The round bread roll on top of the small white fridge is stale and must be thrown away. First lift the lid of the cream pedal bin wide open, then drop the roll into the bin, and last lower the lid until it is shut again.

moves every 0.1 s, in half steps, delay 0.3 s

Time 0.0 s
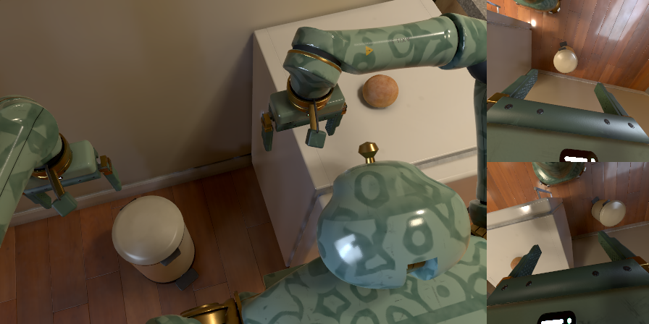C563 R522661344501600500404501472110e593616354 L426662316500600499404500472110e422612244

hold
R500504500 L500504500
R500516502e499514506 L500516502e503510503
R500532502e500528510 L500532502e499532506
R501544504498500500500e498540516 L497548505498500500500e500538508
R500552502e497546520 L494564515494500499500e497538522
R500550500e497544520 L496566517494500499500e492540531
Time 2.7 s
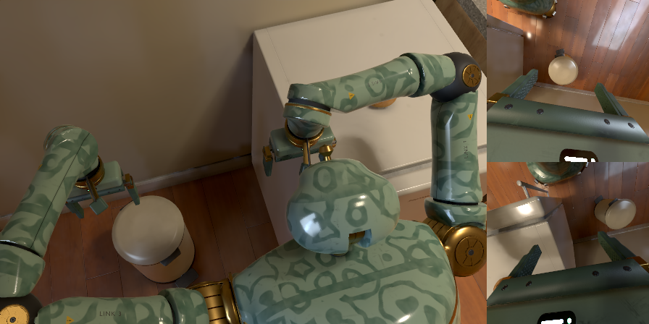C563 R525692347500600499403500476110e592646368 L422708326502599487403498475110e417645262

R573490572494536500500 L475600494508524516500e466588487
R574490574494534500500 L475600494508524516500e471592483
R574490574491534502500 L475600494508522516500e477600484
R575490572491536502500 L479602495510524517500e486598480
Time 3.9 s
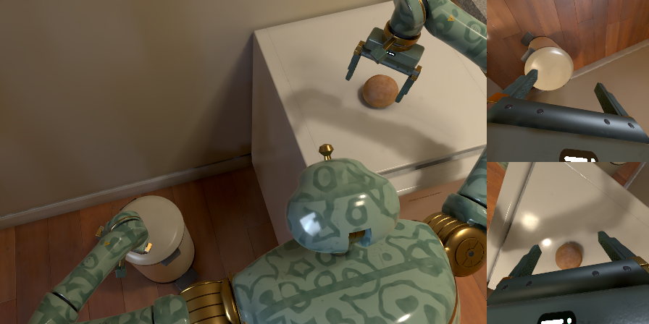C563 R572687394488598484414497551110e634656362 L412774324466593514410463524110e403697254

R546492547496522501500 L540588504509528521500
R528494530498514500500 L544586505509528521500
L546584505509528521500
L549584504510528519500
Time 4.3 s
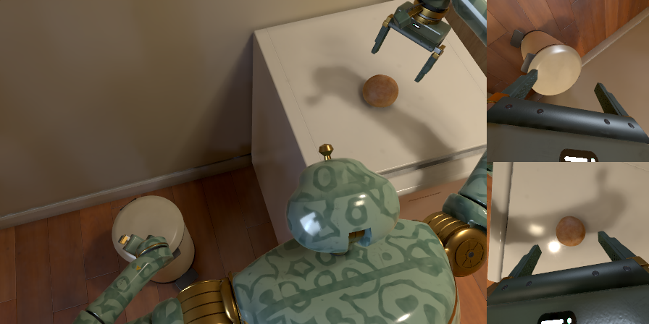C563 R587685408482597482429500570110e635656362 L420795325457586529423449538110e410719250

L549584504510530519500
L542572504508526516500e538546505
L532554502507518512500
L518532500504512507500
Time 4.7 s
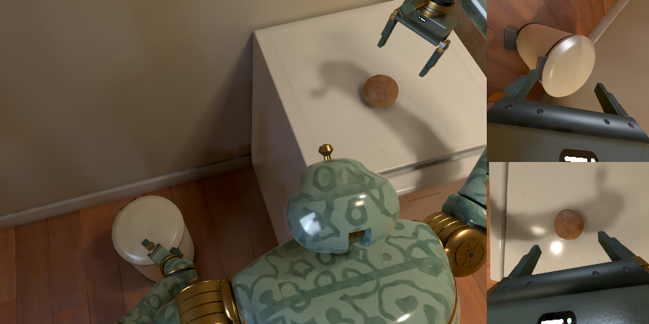C563 R589685411482597482432500573110e634655362 L430813327453576544441436549110e421737247

L509514498
L502502499
hold
hold
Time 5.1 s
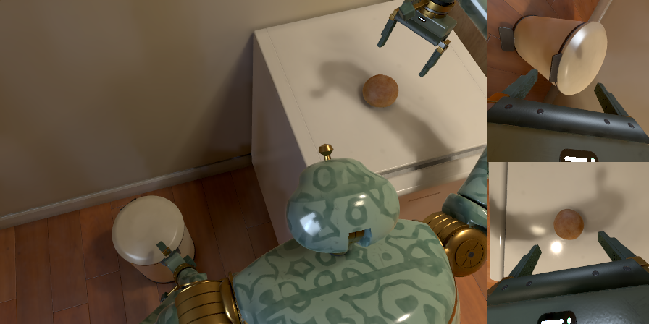C563 R589685411482597483432500573110e634655362 L436823328453570554453429552110e428745248

hold
L491522512
L482542524500498500500
L477544527
L477534525
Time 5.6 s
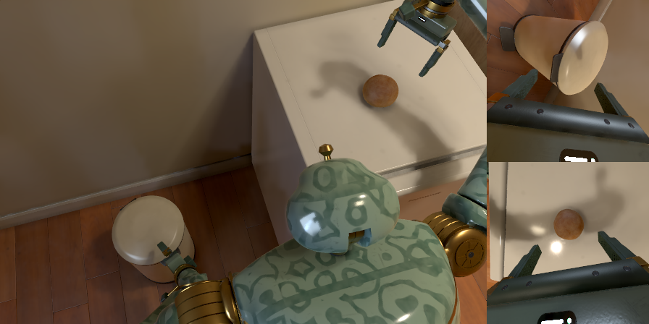C563 R589685411482597483432500573110e634655362 L436824328453570553453429553110e428745248

L480522524
L480510522
L483502520
L483496518
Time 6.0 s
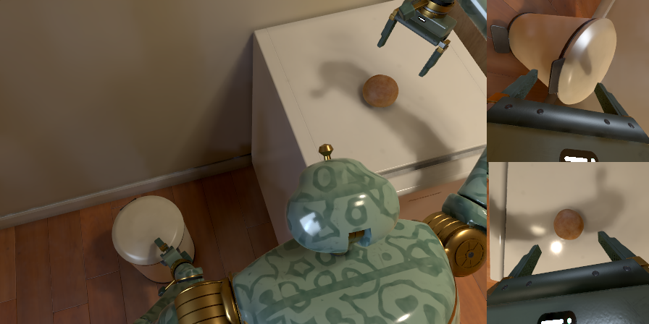C563 R589685411482597483432500573110e634655362 L431833334453570553453429552110e431749254

L491484510
L498468501500498500492
L500450498e477476492
L498434501500500502488
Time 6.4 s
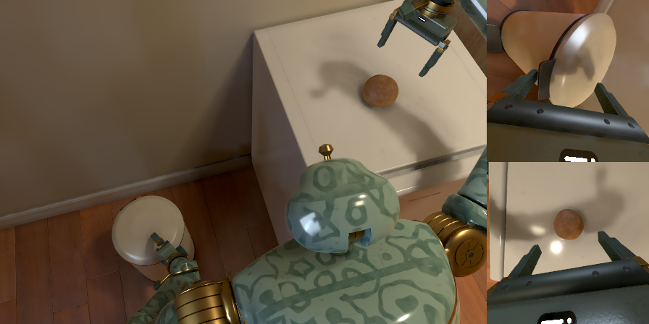C563 R589685411482597483432500573110e634655362 L428834338453570553453429552110e430750257

L497426505
L494422509500500500492
L491420512
R500504498 L485422517500500500487
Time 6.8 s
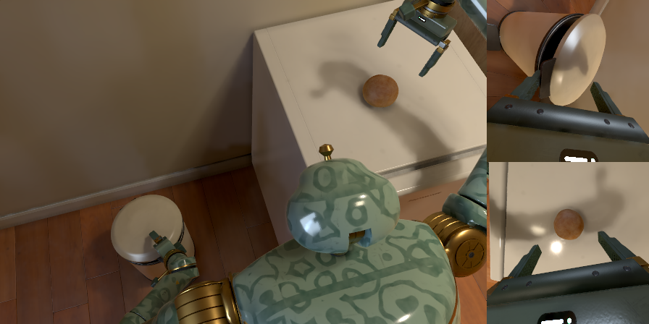C563 R589685411482597483432500573110e634655362 L427822338452571552453429553093e426745255

R492526492 L480424522
R481550485 L475426527499500498487
R479560484 L472430530493500494500
R481560485 L469436533492500492483e468460527
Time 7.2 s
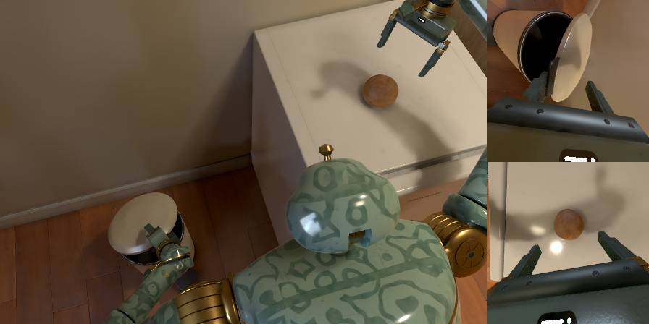C563 R589686411482597483432500573110e634655362 L425805341453571552452430553073e420738254

R485556486 L466440539492500492500
R490550489 L463444542490500491480
R492544490 L458450543490500491500
R494540490500500500460 L455456547492500492490
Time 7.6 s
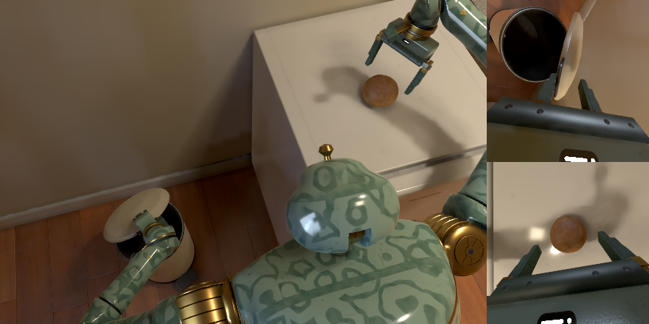C563 R584699408482597483432501573110e638663363 L419791348456576548449435556043e413729258

R495526495500500500460 L452462550495500495500
R499510498500500500460 L452468552497500497500
R499502498 L450472553499500498500
R499500498500500500494 L449478555500500498504
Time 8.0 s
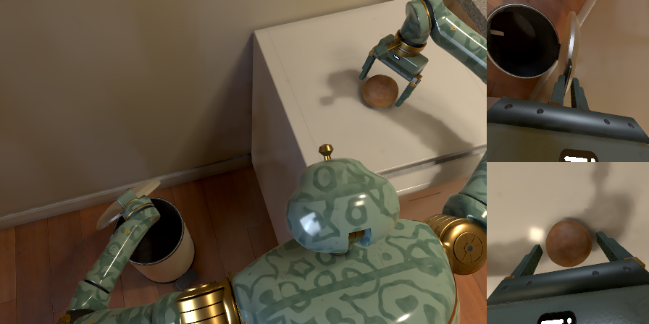C563 R582709406482597483431501573089e641669364 L409781358461582543445442561013e410725265

R495482497 L449484555500498498500
R491460496500500502496 L450486551498498500500
R487446493 L458492543498500500500
R487444493500500500495 L467496535
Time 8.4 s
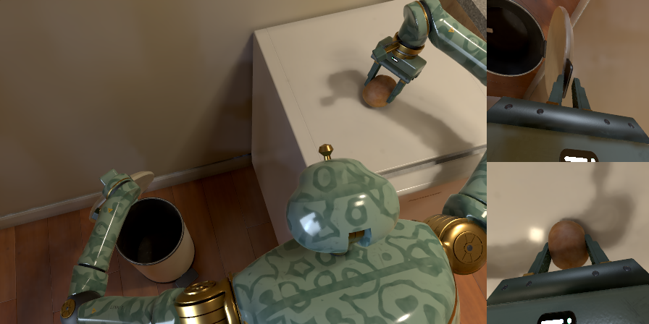C563 R582710406482597483432501573060e641670364 L400776369463583541444445562017e410726274

R489452495 L470498530
R493466496 L475500527500500500503
R497482497 L486500515
hold
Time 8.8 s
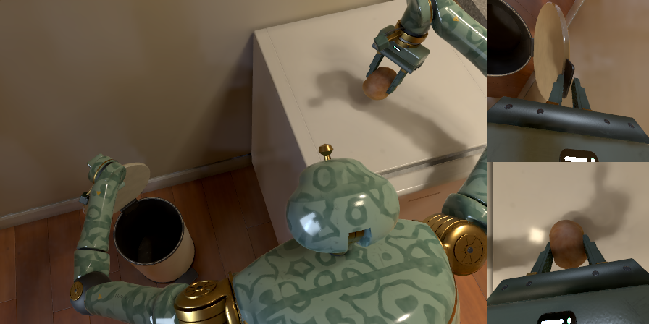C563 R579698405482597483432500573053e638665364 L390775380464584540443446563017e413728285

hold
hold
hold
hold
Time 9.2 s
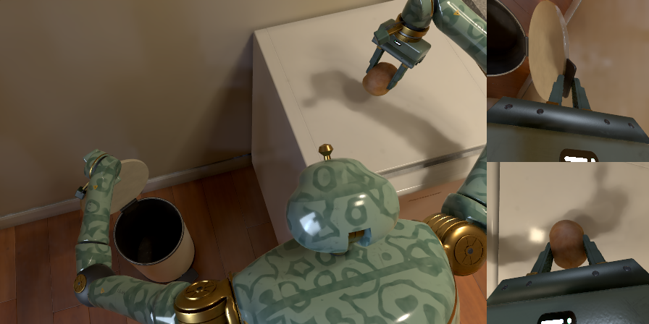C563 R578695404482597482432500573053e636662364 L387775383464585540443447563020e414728289

hold
hold
R501496496 L499498498
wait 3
R494486492511492507500 L509478490500500500527
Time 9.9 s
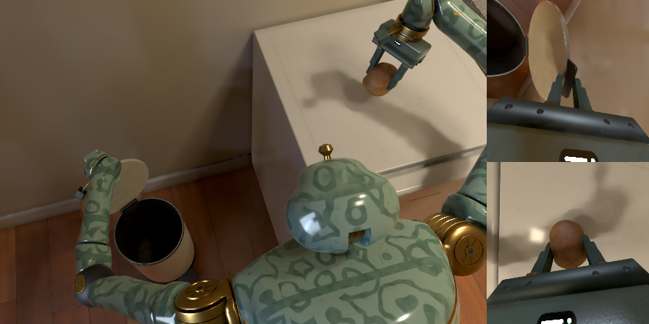C563 R578695404482597482432500573053e636662364 L387775383464584540443446563020e414728289

R485474484519484515500 L521456481500500500540
R483466479522482518500 L538434479501504496536
R483466479522480520500 L555426485502508492513
R483466479524480520500 L577434507503514486500
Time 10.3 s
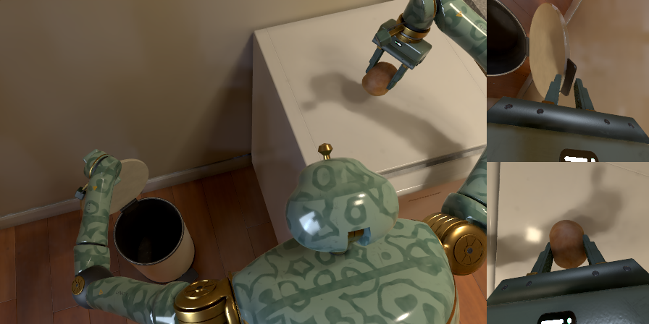C563 R577693403479597487429494570053e637662363 L388772381464584540443446563041e413728288

R483468479524480520500 L594444530507520481507
R481472479524480520497 L601450542508524475500
R480474481524480520496 L603450542507526473508
R481476479524478520500 L605450543506528475500
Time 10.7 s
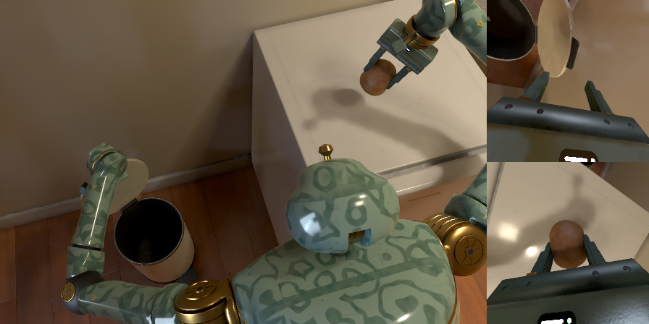C563 R573686399466594500422472556053e643664360 L402758381473586544445449566077e410723285

R483478479524478520500 L605450541508528475507
R482482481522480520500 L604448538509526473500
R483484479522480520500 L604446536508526475506
R483486479523480522500e526518478 L605446533508526475500
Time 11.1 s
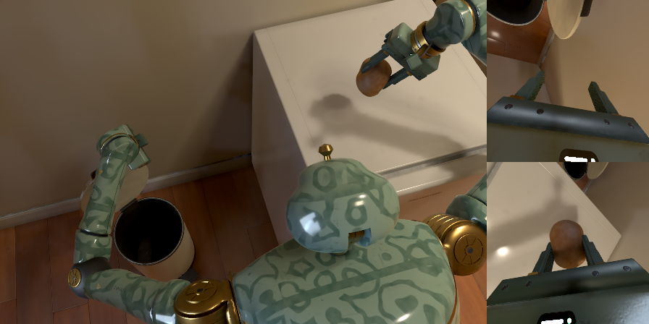C563 R568681395452587510420452535049e648667357 L424748390499586551449455574092e412723293

R484488480523480522500 L604444528509526473505
R484488480524478520500 L604440520509528473500
R484490482524478520500 L602438513509528473503
R484490480524480520500 L601436507509526473500
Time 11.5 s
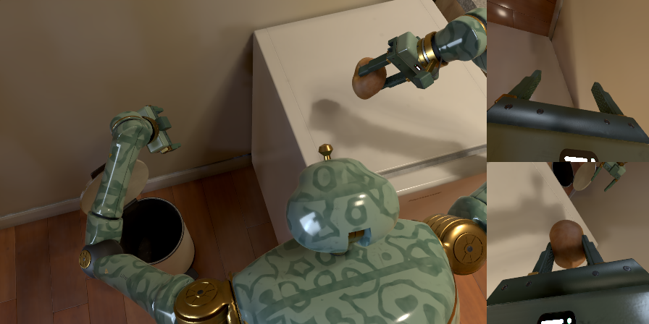C563 R565678391439578515424437516049e653672353 L444738397521582554455459580098e417723303

R485490478524480520500 L602434503509526473503
R485490478522478520500 L602432497508528475500e533500539
R484490480522478520500 L599432490508528475500
R485490478524480520500 L597430483509526473500
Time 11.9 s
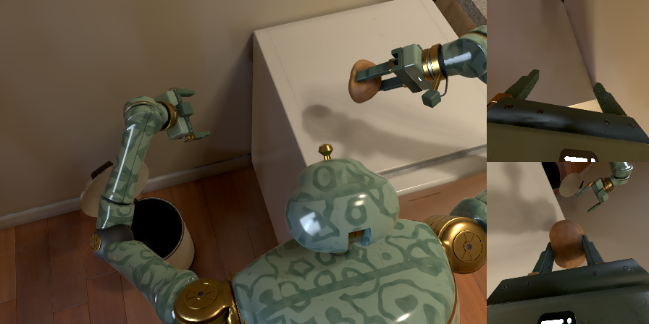C563 R561676386424562517436424489049e658676349 L470723400550570551465462586109e422722312

R485488478524480520500 L594430478507526473500
R486490480520482517500 L593428474509526473500
R490492483515486514500 L590428469509528473500
R494494490508492508500 L589426465509528473500
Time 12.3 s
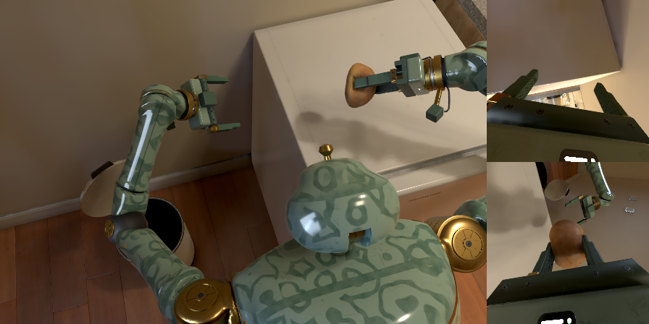C563 R557674383414549515449420469049e661681345 L489710398569558543475463589109e429721320

L587424464508526475500
L588426462506526475500e553502536
L588428462506526475500
L587426464508526475500
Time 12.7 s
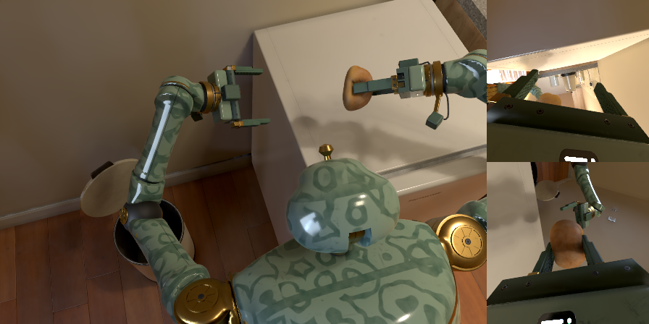C563 R555672380408538511461420455049e663683343 L511692391588538528488461591109e436720327

L581428465508524475500
L567442469505520479500
R500500498500500500497 L549458477506514485500
R500500498500500500496 L526476486504508493500
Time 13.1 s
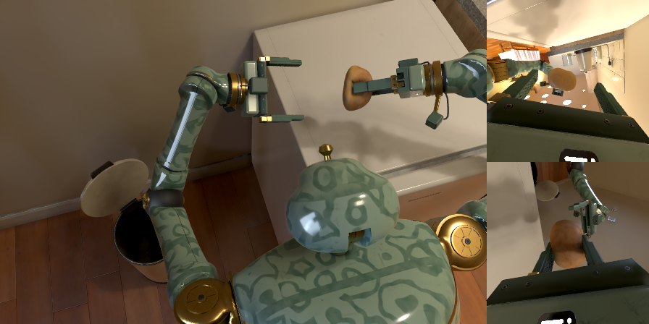C563 R555672380408538511461420455049e663683343 L530676383597520511498458591109e449719335

L508490494501502496500
hold
hold
hold
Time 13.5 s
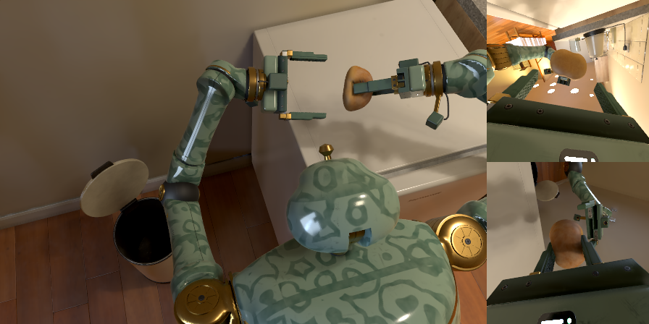C563 R555673380408538511461420455046e663683343 L539668379599511503503455589109e458718340

hold
L524504502
L549508504
L561508503
L559508502
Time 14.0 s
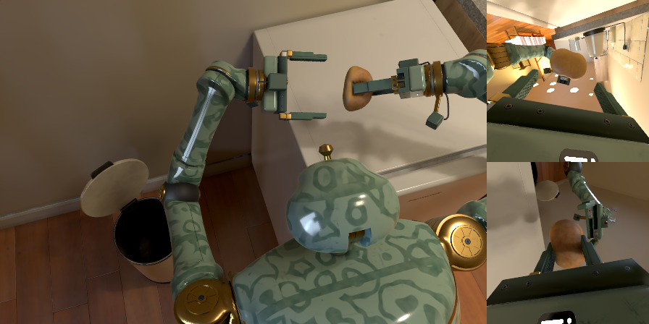C563 R555673380408538511461420455046e663683343 L540668379599510503502455589109e458719339

L553506501
R500498498 L548504500
L543504501
L541504500
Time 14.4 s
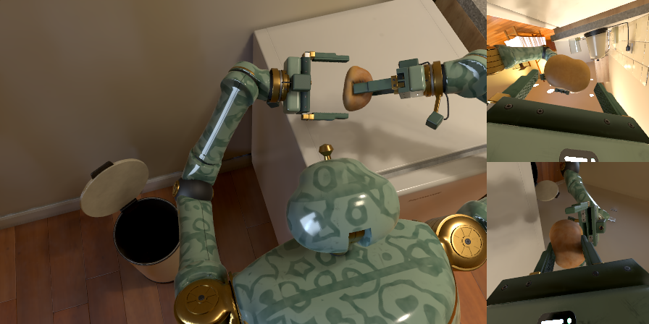C563 R555673380408539511461420455046e663683343 L551670380599510502502455589109e466719341

L539504500e534500502
L535502499500500500460
L523500500500500500460
L510500500500500500463
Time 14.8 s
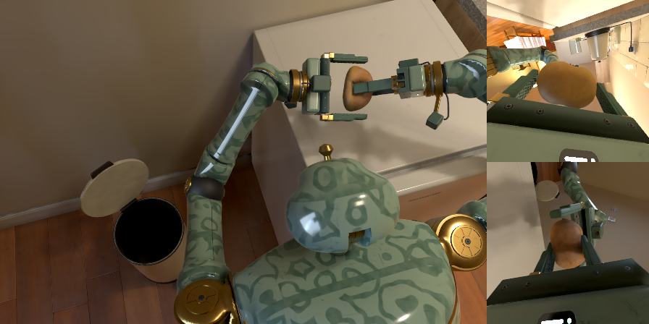C563 R555673380408539511461420455046e663683343 L562672380599510502502455589109e473719342

L504500499
L505498497
hold
hold
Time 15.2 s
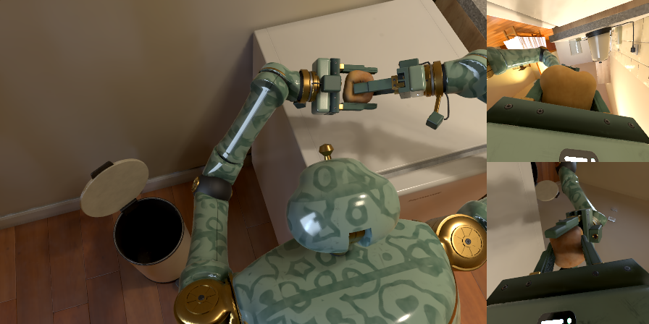C563 R555673380408538511461420455046e663683343 L566672380599510502502455589064e477719343

hold
R499498498500500500540
R499498498500500500540
R500498498500500500540
R500500500500500500524
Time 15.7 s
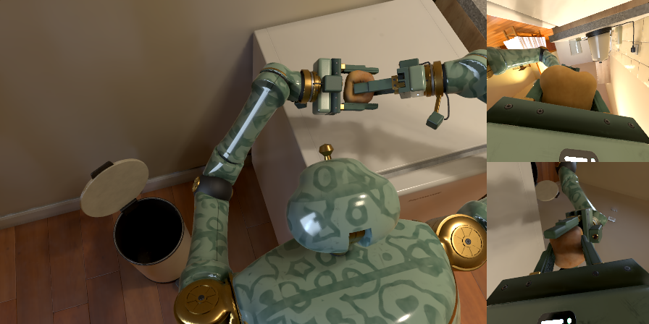C563 R555673380408538511461420455046e663683343 L567672380599510502502455589064e477719343

hold
hold
R516492496
R545480493
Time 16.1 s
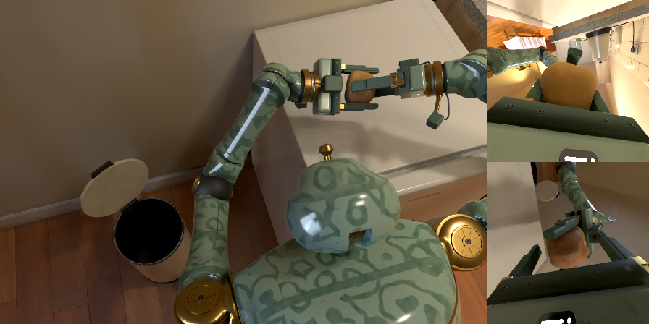C563 R555673380408539511461420455110e663683343 L567672380599510502502455589063e477719343

R571468489
R583464488 L500500498500500500497
R579466489 L500500500500500500496
R564472491
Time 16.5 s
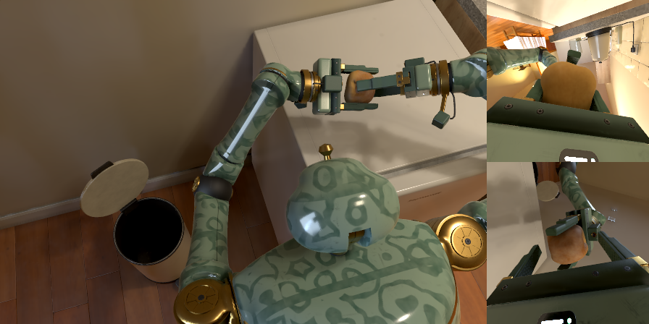C563 R560671379408539511461420455110e665683340 L567672380599510502502455589063e477719343

R541482494 L500498498
R516490496
hold
hold
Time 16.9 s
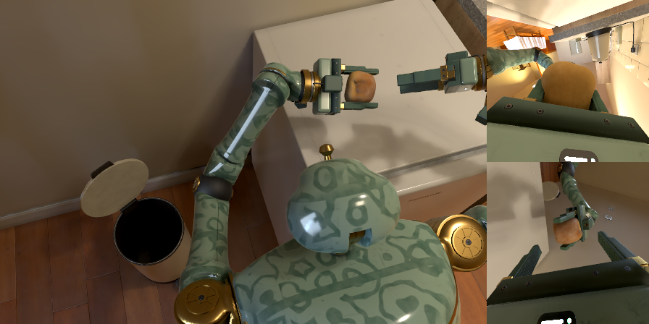C563 R576664377408538511461420455110e669685331 L567672380599510502502455589060e477719342

hold
L465510501493490502500
L429522505485482502500
L406530505481476503500
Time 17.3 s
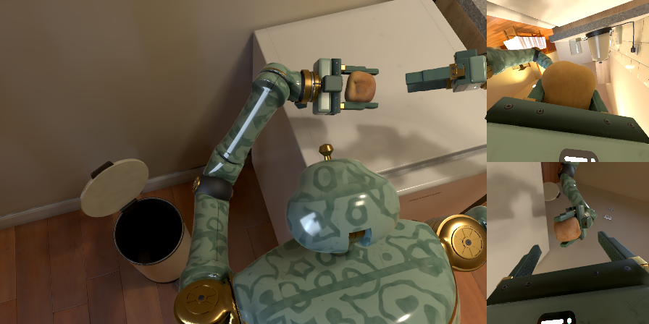C563 R578663377408538511461420455110e669685330 L567672380599510502502455589060e477719343

L397532507478474505500
L393534506478474505500e414522464
L393534508478472505497e418520459
L393536508476472504496e419512455
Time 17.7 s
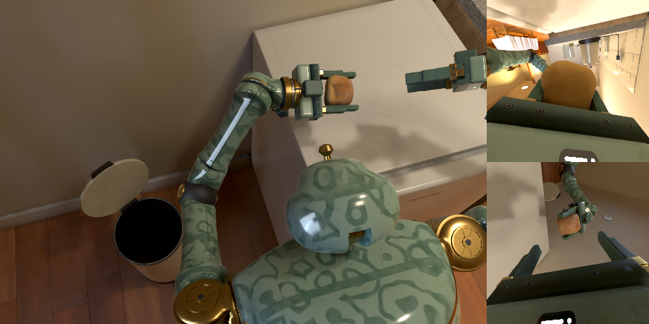C563 R578663377408538511461420455110e669685330 L554676381598512513492464593060e466723339

L391538506476472504500e420508449
L392542504478472505500e423506444
L394546502478472507500e428504441
L397550501476474506500
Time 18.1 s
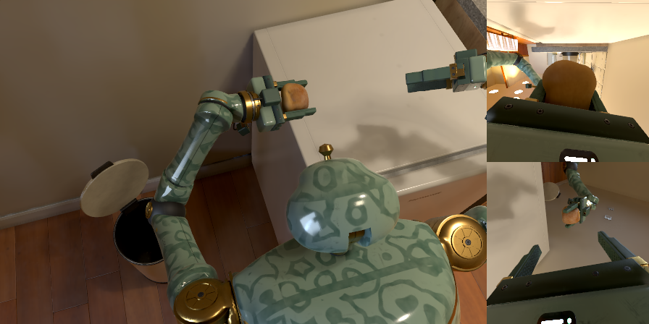C563 R578663377408538511461420455110e669685330 L531684383593519531473479594057e447727330

L400556497476474504500
L403564494478472505500
L407568491478472505500
L412572488478472505500e463508427
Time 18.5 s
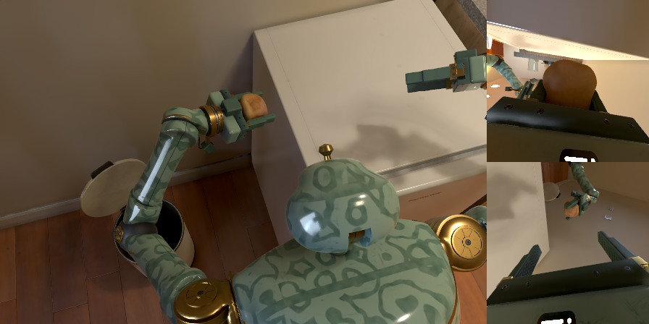C563 R578663377408538511461420455110e669685330 L507695384584530546454494588056e431729317

L415576487478474505500e471510427
L419582484478474505500
L424586481478474505500
L429588478478474505500
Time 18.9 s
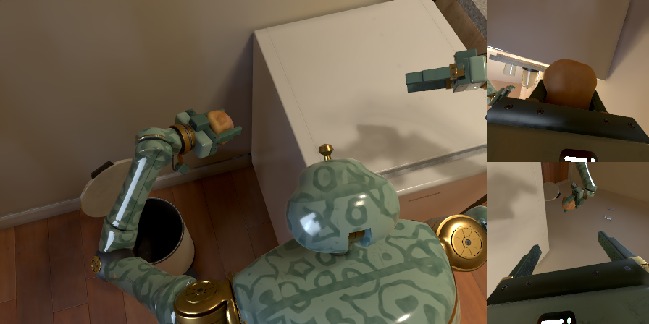C563 R578663377408538511461420455110e669685330 L487710383572541557436506576056e420731300

L434590477478474505500
L436592476478474505500e492504440
L435592473480474507500e497506446
L435594473478474505500
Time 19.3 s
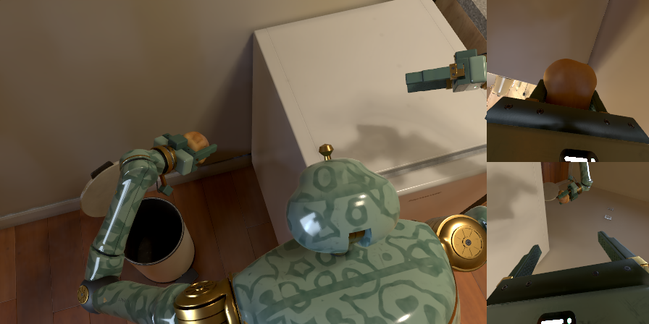C563 R578663377408538511461420455110e669685330 L470729379558553562422515561056e415732284

L436592474478474505500
L436592474478474505500
L435592473478474505500
L435592471480474505500
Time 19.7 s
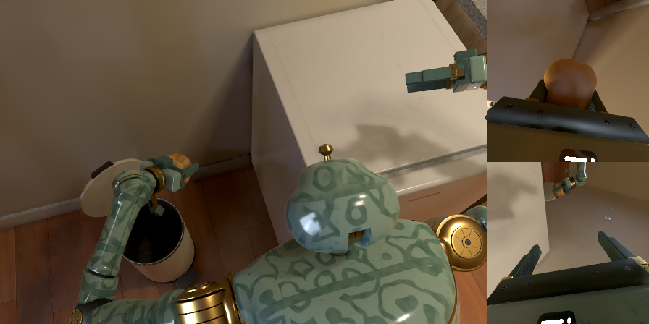C563 R578663377408538511461420455110e669685330 L455749374544564563411521541056e414733271

L435592471480474505500e511512480
L435592471478474505500e514516487
L437592472478474505500
L437592472480474505500
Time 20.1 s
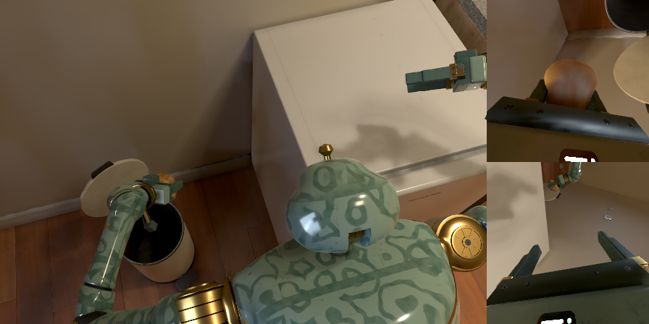C563 R578663377408538511461420455110e669685330 L443767369531574559405523522056e414732264

L439592472480476505500
L447596474482476506500
L456598479484478504500
L463598483487482503500
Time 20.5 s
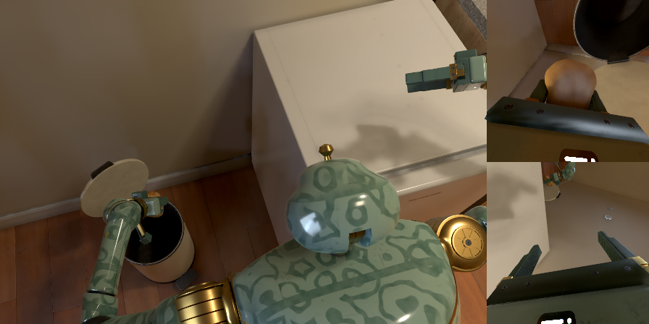C563 R578663377408538511461420455110e669685330 L427791362516585550402521497056e417736262

L472596487487486503500
L484596492489486503500
L491598494491488504497
L495598497493490502496
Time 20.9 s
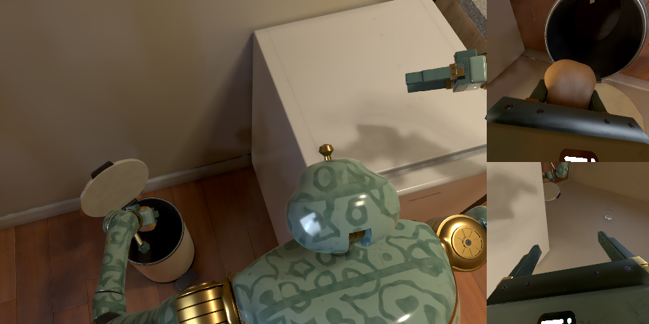C563 R578663377408538511461420455110e669685330 L416813357507591541404517479056e422743265

L496594499493490502500
L498578500495492503500
L500560500497494503500
L500532500
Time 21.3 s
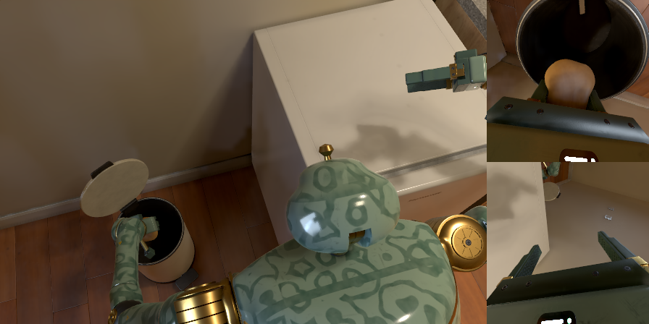C563 R578663377408538511461420455110e669685330 L414835355502594534406513470053e430750274

hold
L500496502500500500500
hold
hold
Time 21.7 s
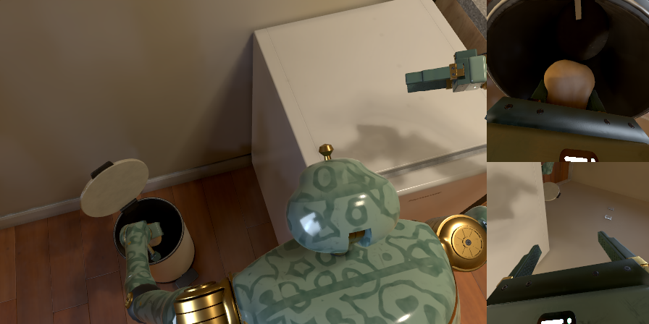C563 R578663377408538511461420455110e669685330 L413849355500595531407511465053e437754283

hold
hold
L501498502
hold
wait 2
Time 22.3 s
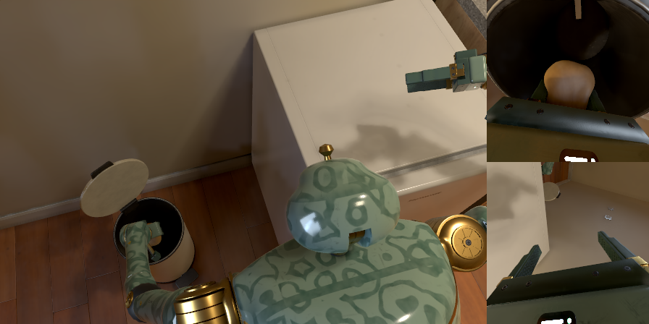C563 R578663377408538511461420455110e669685330 L413848355500595531407511465053e437754284

L500500500500500500540
L500500500500500500540
L500498500500500500540
L500498500500500500514
hold
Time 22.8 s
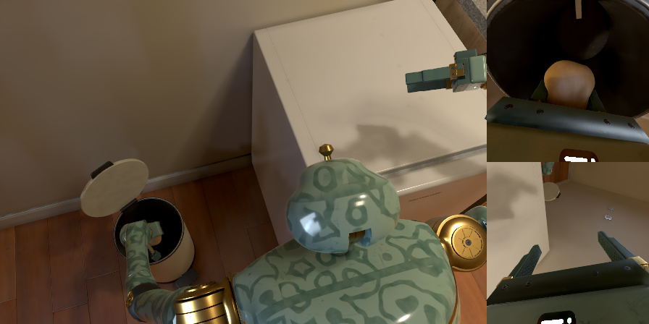C563 R578663377408538511461420455110e669685330 L413848355500595531407511465055e437754284

hold
L498486500499504504497
L496464501498514510500
L492446500498522516496
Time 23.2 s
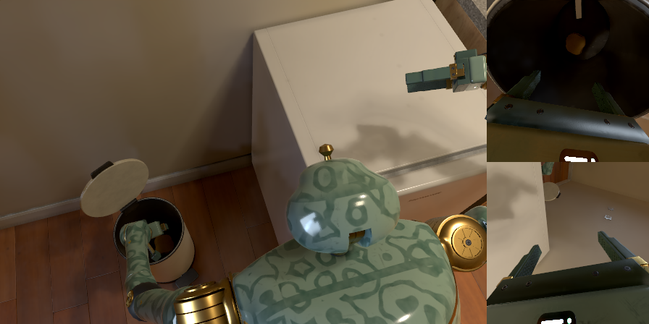C563 R578663377408538511461420455110e669685330 L413848355500595531407511465100e437754284

L492434500497528520500
L494430500495530521496
L491428502495530521500
L491424504495530519496
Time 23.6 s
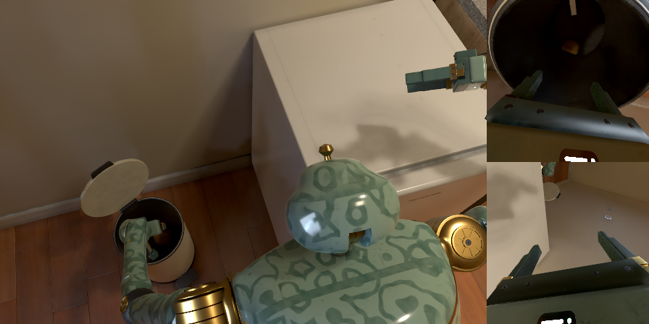C563 R578663377408538511461420455110e669685330 L412842356496595531404504474093e433752279

L490418506495530519500
L488414507497530522497
L487408511497530522500
L486402513495530521496
